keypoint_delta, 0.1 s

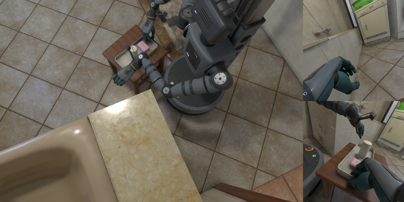R -3 1230 806, 21 93 -32, -66 -11 -75, 1, tips 15 38 124, 21 55 126, 2 53 126, -13 51 121, -27 50 109. L -213 1188 508, -45 89 -3, 62 34 71, 25, tips 15 -27 125, 21 -67 125, 4 -67 125, -13 -67 122, -28 -69 109. Camera 1576, 0 96 29, 100 0 0

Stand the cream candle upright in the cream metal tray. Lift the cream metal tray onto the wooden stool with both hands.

R500500500505500506494499494t500495500i500506500m500507500r500508500l501504499 L500500500497498497503501503t500499500i500500500m500500500r500500500l500500500
